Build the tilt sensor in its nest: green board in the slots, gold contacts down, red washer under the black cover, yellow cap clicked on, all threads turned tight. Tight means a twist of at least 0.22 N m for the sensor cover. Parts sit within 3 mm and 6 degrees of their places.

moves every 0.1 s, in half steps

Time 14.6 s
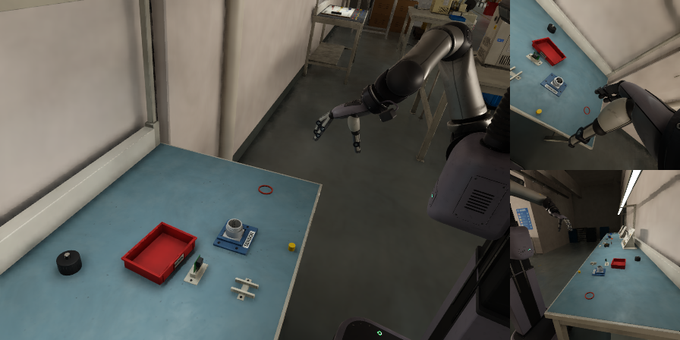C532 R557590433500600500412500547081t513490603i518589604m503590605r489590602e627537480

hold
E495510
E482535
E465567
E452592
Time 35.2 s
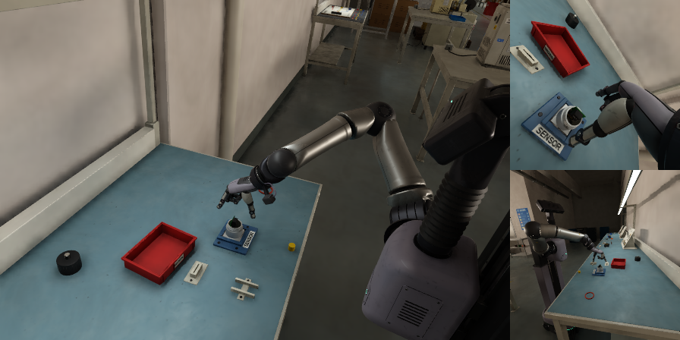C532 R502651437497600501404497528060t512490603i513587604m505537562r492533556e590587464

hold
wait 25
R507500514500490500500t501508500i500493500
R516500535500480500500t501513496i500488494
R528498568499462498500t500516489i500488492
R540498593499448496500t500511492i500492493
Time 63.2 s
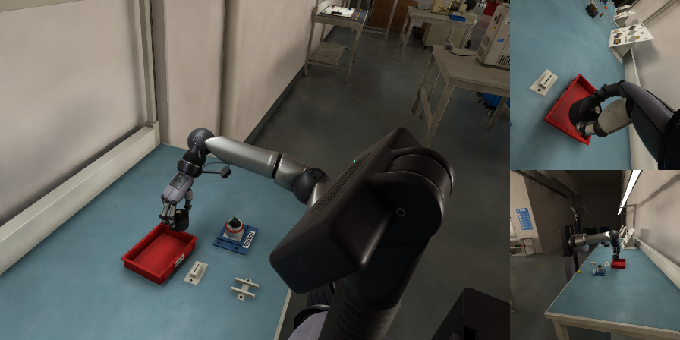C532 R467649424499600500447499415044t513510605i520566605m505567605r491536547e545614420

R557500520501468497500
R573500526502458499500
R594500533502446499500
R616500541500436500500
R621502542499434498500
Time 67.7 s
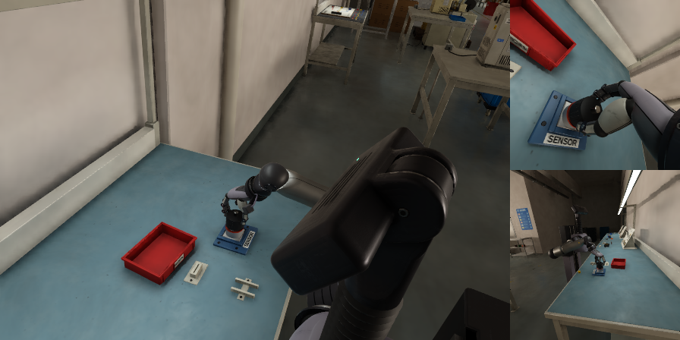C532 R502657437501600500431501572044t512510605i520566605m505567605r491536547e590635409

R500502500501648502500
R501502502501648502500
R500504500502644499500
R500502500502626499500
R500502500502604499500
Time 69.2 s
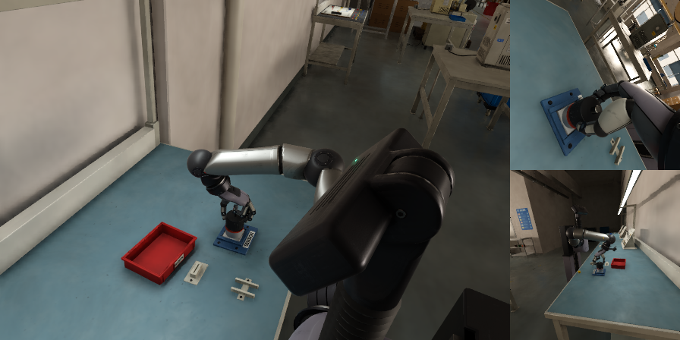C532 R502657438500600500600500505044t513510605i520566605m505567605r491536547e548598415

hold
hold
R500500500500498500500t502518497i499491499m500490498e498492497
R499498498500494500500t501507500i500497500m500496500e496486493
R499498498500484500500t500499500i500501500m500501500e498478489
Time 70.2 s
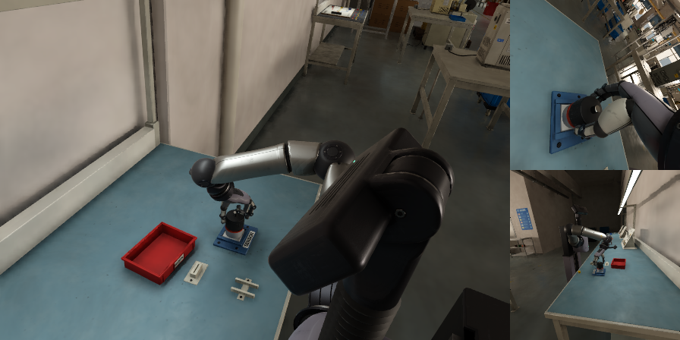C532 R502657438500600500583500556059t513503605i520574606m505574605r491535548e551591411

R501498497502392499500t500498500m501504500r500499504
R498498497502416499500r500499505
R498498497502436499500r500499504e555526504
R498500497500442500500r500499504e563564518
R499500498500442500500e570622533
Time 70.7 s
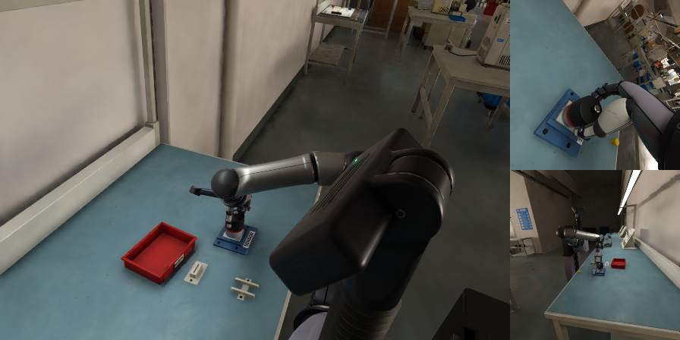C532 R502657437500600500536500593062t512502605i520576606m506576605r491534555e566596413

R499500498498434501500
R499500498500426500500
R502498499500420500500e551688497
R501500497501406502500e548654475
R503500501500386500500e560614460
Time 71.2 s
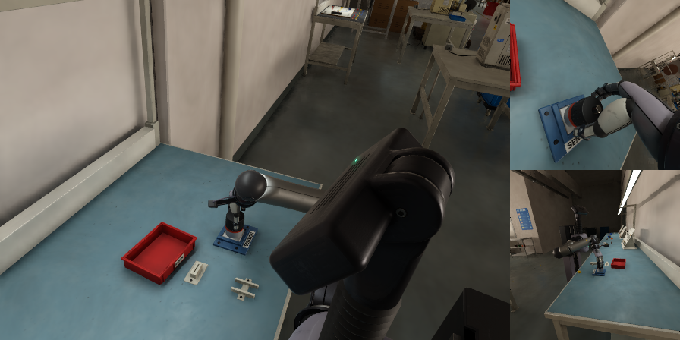C532 R501657437500600499484501599062t512502605i520576606m506576605r491534556e579633416

R506500501502370499500
R506498501503362501500e546558460
R503498501503360501500
R500498500501360502500
R498498501501360502500
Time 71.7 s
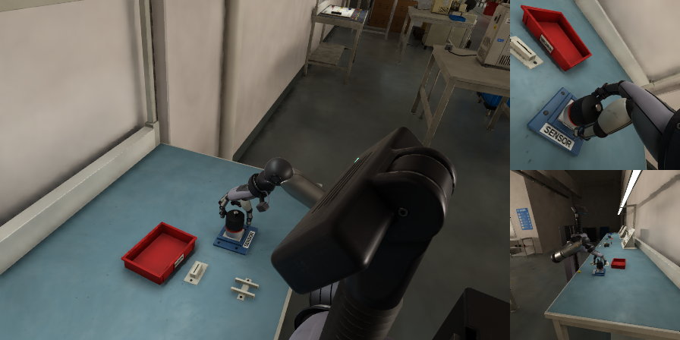C532 R502657437501600499408501539062t512502605i520576606m506576605r491534556e587645409

R497498499501360502500
R497498499501358502500e461438535
R499496498501358502500
R500496500499358503500
R500496500499360503500
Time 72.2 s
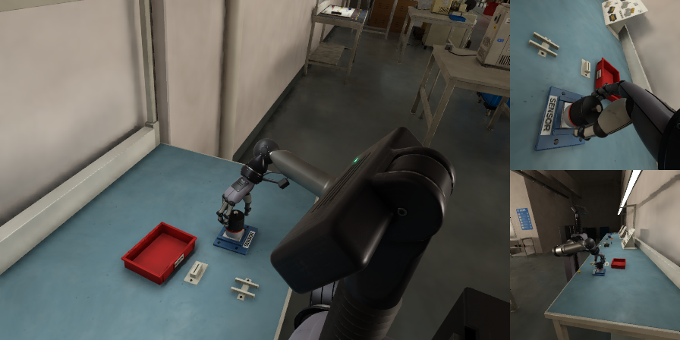C532 R502657438501600500429501430062t512502605i520576606m506576605r491534556e579630416

R499496498499360503500
R496496498501360502500e383396513
R495498496498370501500
R495498496498384501500i500499500m500498500
R498498497498408501500t500504500i500496500m500495500
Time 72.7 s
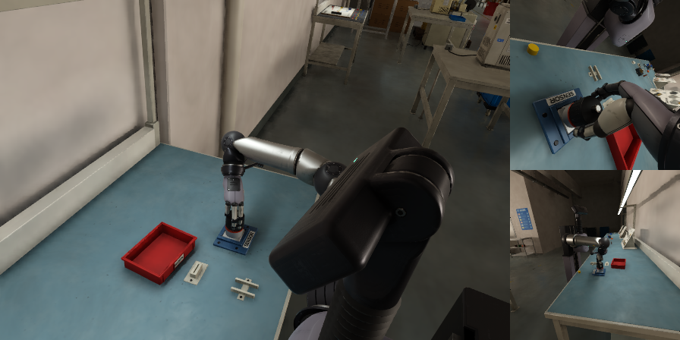C532 R502657438500600500517500401061t512502605i520576606m506575605r491534556e556608419

R501498497500432500500
R501498497502460499500i500496500m500495500
R501500497502486499500t500504500i500496500m500495500
R501498497500510500500i500496500m500495500
R502498499500528500500t500504500i500496500m500495500
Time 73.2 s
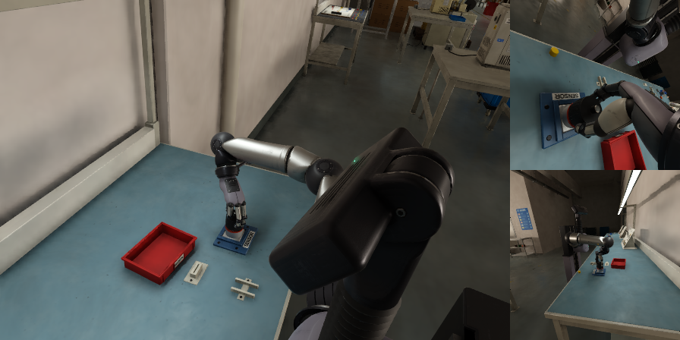C532 R502657437500600500536500407049t513508605i520569606m506568605r491534556e551606418

R500498500500552500500t500504500i500495500m499500500
R500500500500574500500t500499500i500495500m500501500
R500502500501600502500t501501500i500499500m500498500
R502502499500620500500t501509499i499496499m500493498r500500499
R501502497500632500500t501518498i499492499m500489498r500500497
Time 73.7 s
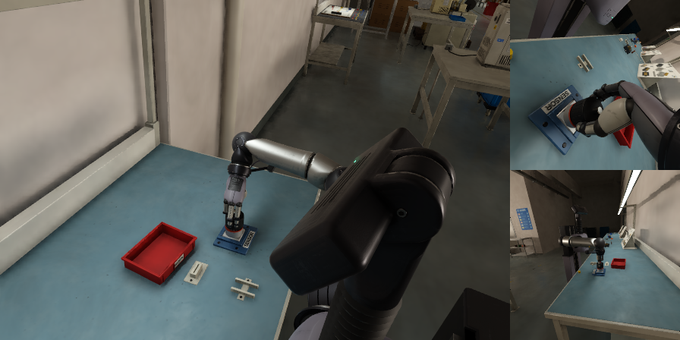C532 R502657438500600501480501402046t513509605i521567605m506569606r491534555e563611419

R498502497500638500500t501521497i499490499m499487497
R496502498498640501500e595652473
R494502499499642503500t502521496i498488498m499485497r500500498
R498500501501644502500t501521496m500486497r500500498
R499500503500644500500r500500498
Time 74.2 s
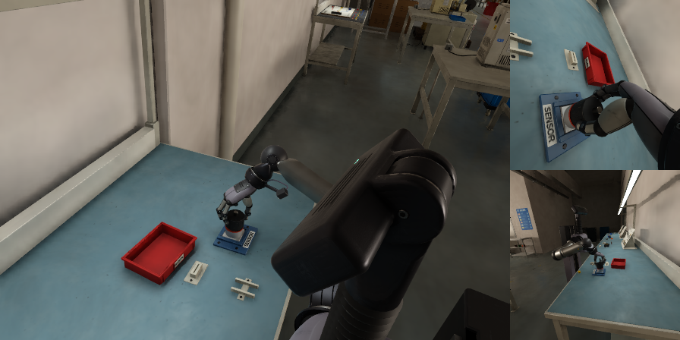C532 R502657437501600500402501478043t513511605i520566605m505567605r492534551e583639413

R499500503500642500500e533558466
R501500502501642502500t500522496r500500498
R501502502501642502500
R503502501501642502500
R500502500500640500500r500501498
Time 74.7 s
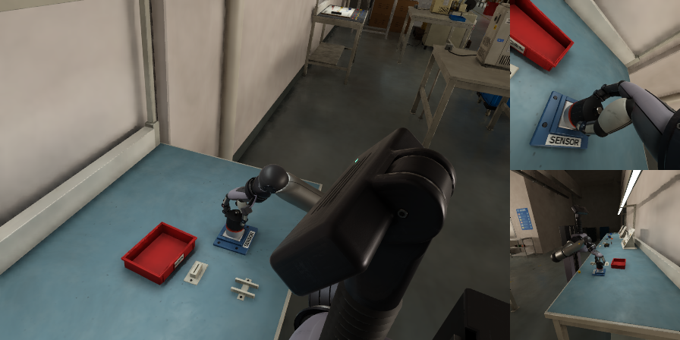C532 R502657437500600499434500575043t513511605i520566605m506567605r492534549e587644409

R500502500502640499500
R500502500501642497500
R502502499502642499500
R502502499502642499500t499522496i499490499r500501499
R501502497502642499500e392376514
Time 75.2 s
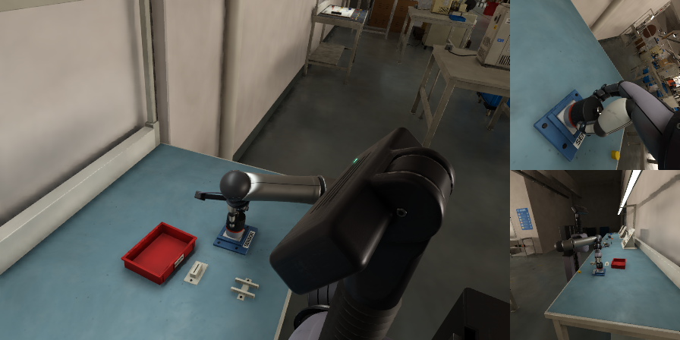C532 R502658438499600499532501595043t513511605i520566605m506568605r491535547e573620418

R501502497501642497500e390372497
R502502496501642497500e389370478
R502500496501632497500e397386465
R502500496500618500500e411410461
R502498496500594500500e432438466
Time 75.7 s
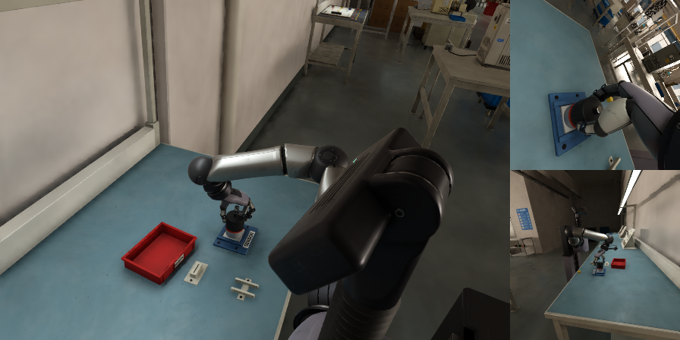C532 R502658438500600500597500526043t513511605i521565605m506567605r491536547e550595414

R501498494501570502500e449460474
R499500496500542500500
R499500496
R499500496498506501500
hold
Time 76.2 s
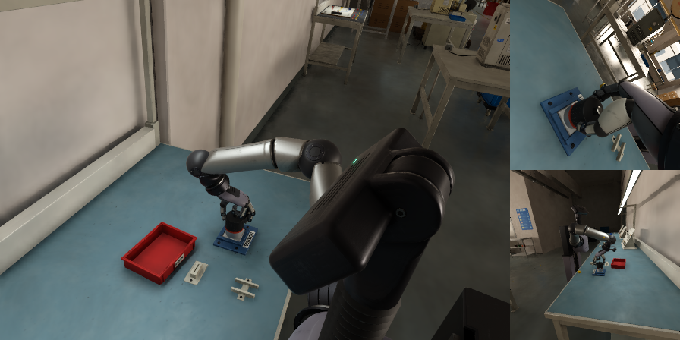C532 R502658438500600500600500501043t512510605i520565605m506567605r491536547e543590410

hold
R499498496500498500500t501515498i499494499m500492498e497492495
R499496496500494500500t500503500i500498500m500498500e496486491
R499496496500484500500t500499500i500501500m500501500e496478486
R498496497498470501500t500498500i500503500m500502500e497472481
R499498498498446501500t499497500i500504500m500504500
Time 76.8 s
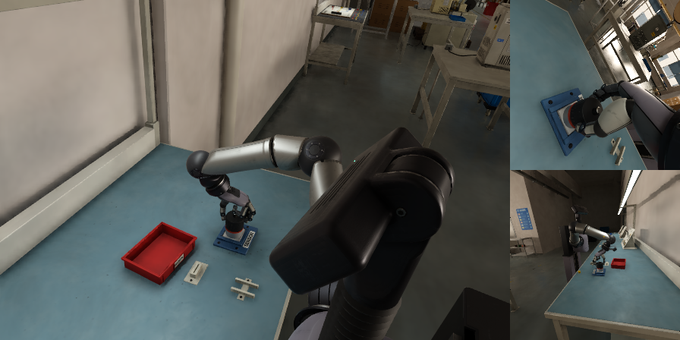C532 R502657438500600500600500509048t513508605i521567606m506569606r491536547e542587408

R499498498500420500500t499495500i500507500m500505500r500500501
R502498499500394500500t500494500i499510500m500507500r500499504
R502498499500380500500i499507500e581494499
R501498497500400500500r500499505
R498498497501432502500r500499505
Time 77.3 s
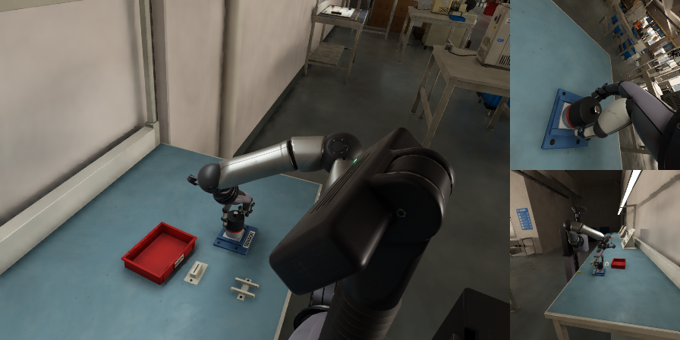C532 R502657438500600499568500573062t512502605i520577606m506576606r492534551e554583406

R498498497501458502500i500499500
R498498497500468500500r500500503e530508502
R501500497500470500500
R499500498500470500500e534522511
R498500497500468500500e549566534
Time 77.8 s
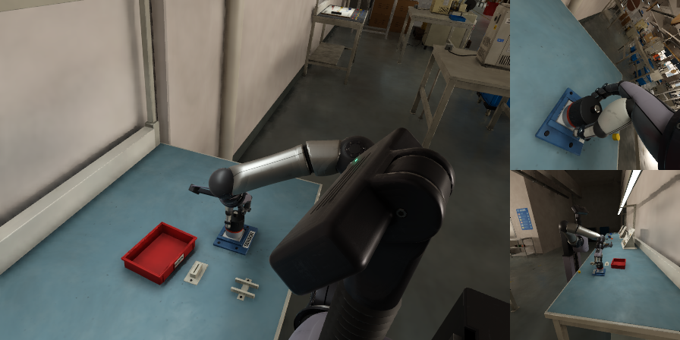C532 R502657437500600500545500589063t512502605i520576606m506577606r492534555e561585407

R499500498500470500500e562626557
R500498500500470500500e563642554
R503500501500458500500
R499498498502442499500
R501500497503430501500
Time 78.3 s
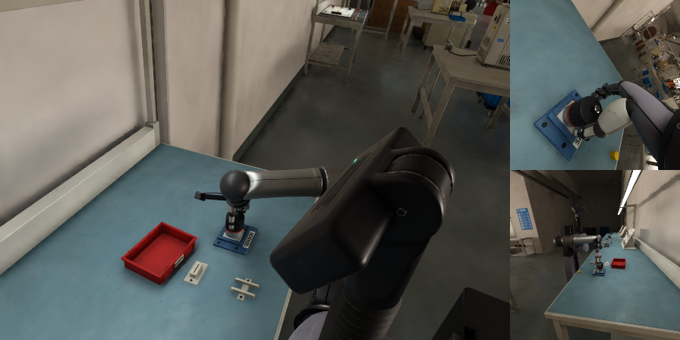C532 R502657437500600499521501598063t512501605i520576606m506577605r492534555e574615417

R501500497501418502500e543666486
R502500499500398500500e551634468
R503500501502378499500e562590456
R504498502502366499500
R504496502503362501500
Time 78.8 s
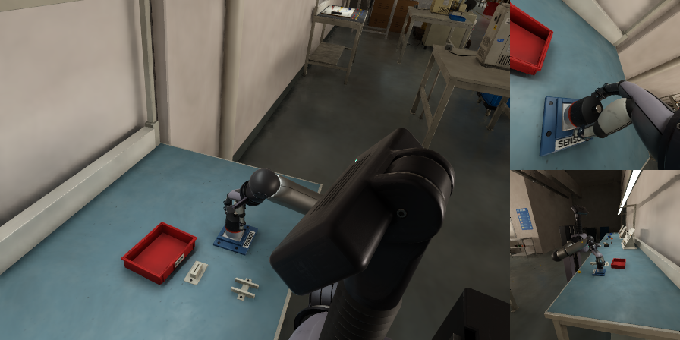C532 R502658437501600499441501581063t512501605i520576606m506577605r492534555e585642411

R501498502501360502500
R500498500501358502500
R497498499501358502500
R497496499501358502500
R499496498499358503500
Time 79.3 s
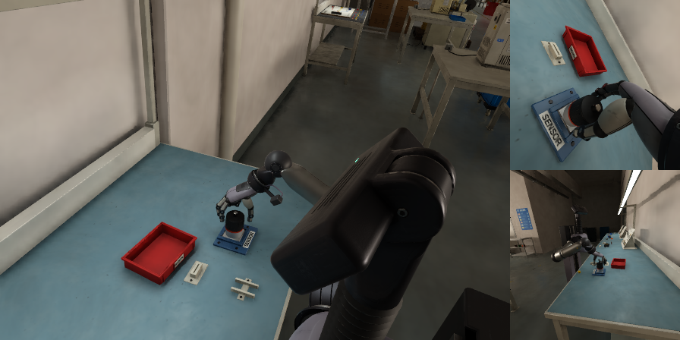C532 R502658437502600500401501488063t512501605i520576606m506577605r492534555e585641411

R499496498499358503500
R499498498499358503500
R499496498501358502500
R499496498501358502500
R496496498499362503500
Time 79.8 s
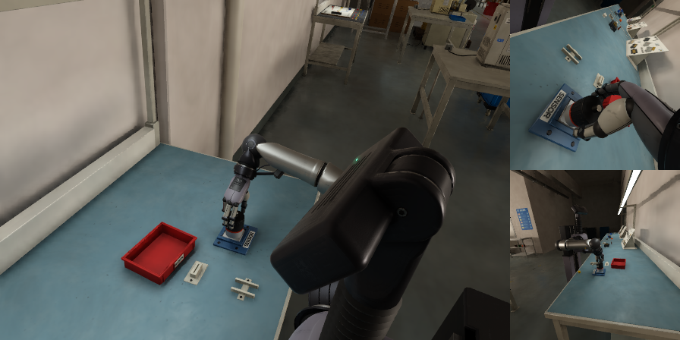C532 R503657438501600501463501407063t512501605i520576606m506577605r492534555e568615418

R495498496498376501500
R495498496498394501500t500504500i500496500m500495500
R498498497500420500500
R501498497500446500500t500504500m500495500
Rt500504500i500496500m500495500
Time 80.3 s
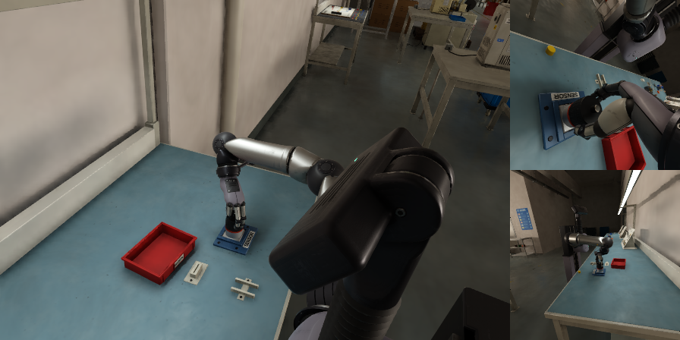C532 R502657437500600500533500405056t513505605i520573606m506573606r492534555e551607418

R502500499500498500500t500504500i500496500m500495500
R501498497500518500500t500504500i500496500m500495500
R500500500500538500500t500504500i500496500m499500500
R499500498500562500500t500499500i500496500m500501500
R500500500502588499500t500501500i500499500m500499500
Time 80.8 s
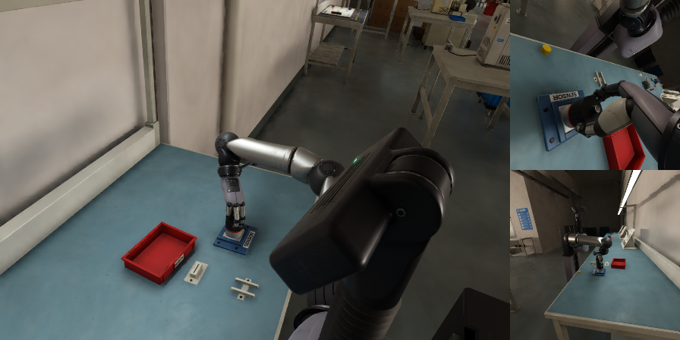C532 R502657438500600500526500404048t512509605i520569606m505569606r492534555e554607419

R502500499502612499500t501509499i499496499m500494498r500500499e589546501
R502500499500628500500t501518498i499492499m500490498r500500497
R501502497498636501500t502522496i499490498m499487497
R498502497499640503500t502520497e607634477
R496502498498640501500t502521496i499488498m499486497r500500498
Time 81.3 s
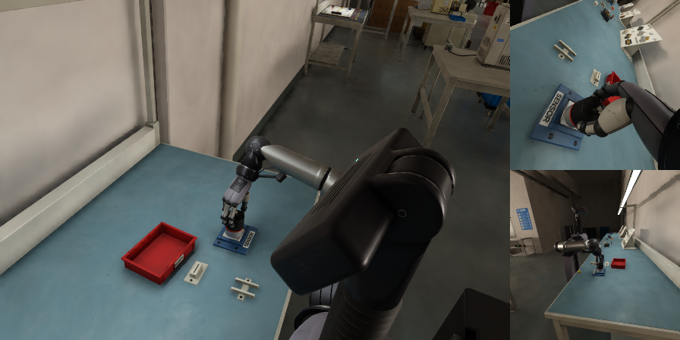C532 R502658437501600500435501424044t513511604i520567605m505568605r492534553e576624417

R497500499500642500500t501521496i499489499m500486497r500500498
R498500501500642500500r500500498
R500500500501642502500t500521496r500500498
R501500502501642502500
R501500502499642503500r500501498e517512486
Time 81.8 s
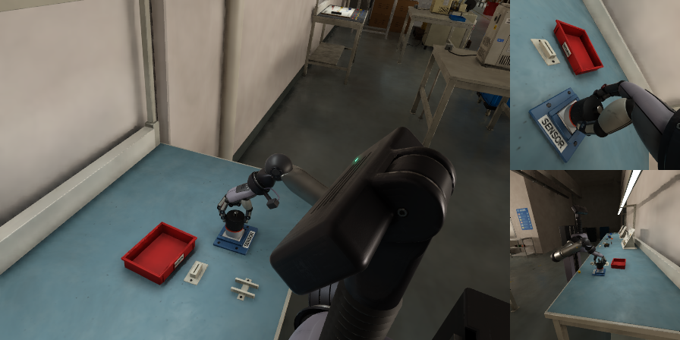C532 R502658437501600500402501520044t513511604i520567605m506568605r492534550e588644409

R500500500498642501500
R500502500500642500500
R500502500500642500500t499521496r500501498
R500502500502642499500
R500502500502642499500
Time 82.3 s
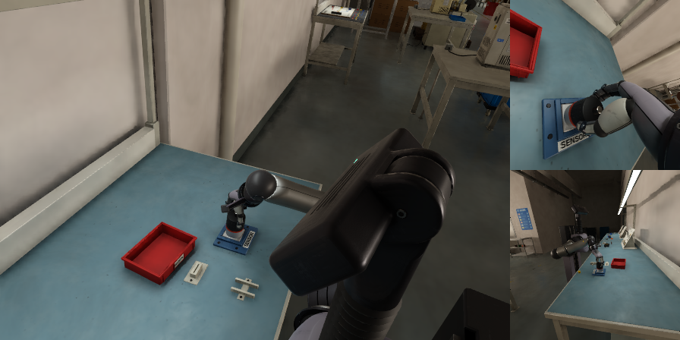C532 R502658437500600499470501595044t513511604i520566605m506568605r492536547e583633414

R500502500502642499500
R502502499502642499500e397378523
R501502497502640499500e393376506
R502500496501642497500e391372488
R502500496499638498500e393380473
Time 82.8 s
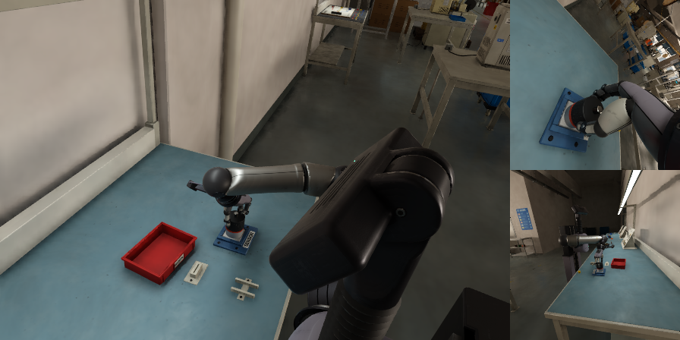C532 R502658438500600500568500573044t512511604i520566605m506568605r492536547e561607418

R502500496500626500500e405398465
R502500496500608500500e421424464
R502498496500582500500e442450471
R499498496500556500500
R499498496501530502500e479486490
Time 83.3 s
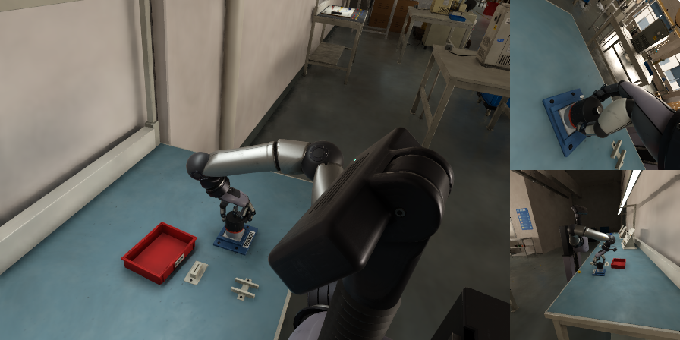C532 R502658438501600500599499510044t512510604i520565605m506567605r492536547e545591412

hold
hold
hold
R499498496498498501500t501520497i499492499m499489498
R499496496498494501500t500509499i500496499m500495499e496490493
